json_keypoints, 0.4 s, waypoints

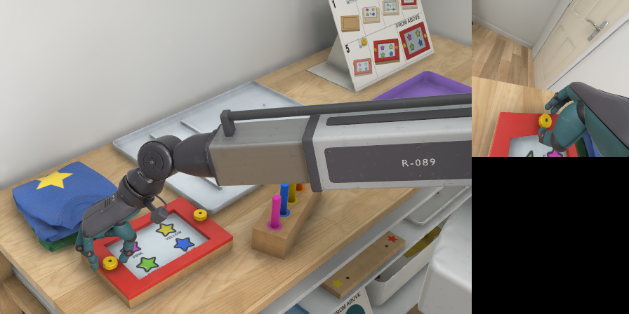R 613 391 58, 0 -2 -100, 57 82 -2, 35, tips 15 22 122, 24 73 123, 7 73 123, -8 31 78, -18 32 70. Base. Camera -114 811 842, 58 -59 -56, -70 -72 3
{"arm": {"points": [613.4, 393.8, 177.7, 597.1, 368.3, 58.3, 628.7, 414.0, 57.1], "thumb": [14.8, 22.2, 121.9], "index": [23.9, 72.5, 123.4], "middle": [6.7, 72.9, 123.1], "ring": [-8.5, 31.1, 77.9], "little": [-18.5, 31.9, 70.3]}, "base": [0.0, 0.0, 0.000]}

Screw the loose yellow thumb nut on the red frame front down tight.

{"arm": {"points": [613.0, 391.2, 178.5, 619.2, 363.6, 58.6, 605.9, 417.5, 58.4], "thumb": [14.3, 21.7, 121.9], "index": [23.8, 72.1, 123.4], "middle": [6.7, 72.8, 123.1], "ring": [-8.5, 30.9, 77.1], "little": [-18.2, 32.4, 69.9]}}
